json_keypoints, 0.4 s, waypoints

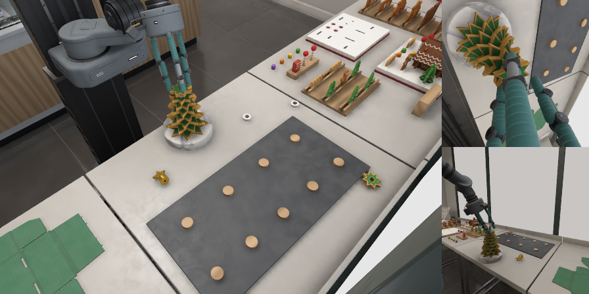R 472 77 195, 41 -16 -90, 73 65 22, 48. Base. Camera 1048 -295 725, -48 42 -77, 69 72 -3
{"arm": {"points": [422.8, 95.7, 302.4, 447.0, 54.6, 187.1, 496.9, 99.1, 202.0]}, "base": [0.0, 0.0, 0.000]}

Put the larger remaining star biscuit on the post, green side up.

{"arm": {"points": [422.0, 95.5, 301.0, 441.4, 50.0, 184.1, 501.2, 104.2, 202.2]}}
